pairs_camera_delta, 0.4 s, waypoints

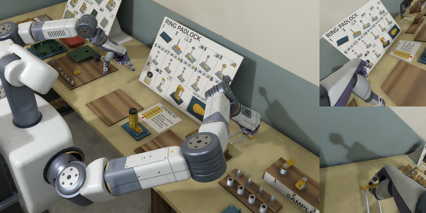R 313 87 1294, 9 64 76, 98 8 -19, 0, tips 11 39 124, 19 54 126, 6 44 68, -10 40 60, -21 39 54. L -166 -148 1489, 3 85 52, -97 15 -20, 71, tips 15 12 123, 15 -105 124, 6 -44 74, -10 -40 66, -21 -39 59. Base. Camera 952, 1 -77 -64

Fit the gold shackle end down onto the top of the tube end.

R: position x=-25 y=-20 z=-5 rotation rx=+0.6 ry=-13.7 rz=-11.6 grip=+1 thumb thumb_x=+10 thumb_y=+17 thumb_z=-6 index index_x=+0 index_y=-17 index_z=-8 middle middle_x=+0 middle_y=+0 middle_z=-4 ring ring_x=+0 ring_y=+1 ring_z=-2 little little_x=+0 little_y=+0 little_z=-1 | L: position x=-1 y=+0 z=+0 rotation rx=+0.1 ry=+0.2 rz=+0.1 thumb thumb_x=+1 thumb_y=+0 thumb_z=+0 index index_x=+0 index_y=+0 index_z=+0 middle middle_x=+0 middle_y=+0 middle_z=+0 ring ring_x=+0 ring_y=+0 ring_z=-1 little little_x=+0 little_y=+0 little_z=+1 | base forward=+0 left=+0 turn_left=+0.0
